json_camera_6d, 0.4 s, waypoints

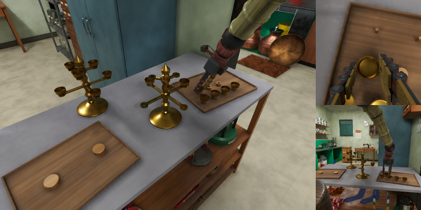R 201 -89 896, -25 55 80, 70 -46 54, 39. Camera 1348, -2 -78 -63
{"arm": {"position": [0.201, -0.089, 0.896], "rotation": [-0.663, -0.698, 0.269, 0.704, -0.460, 0.542], "gripper": 0.039}}

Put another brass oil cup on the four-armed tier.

{"arm": {"position": [0.200, -0.100, 0.887], "rotation": [-0.665, -0.697, 0.269, 0.702, -0.460, 0.543], "gripper": 0.029}}
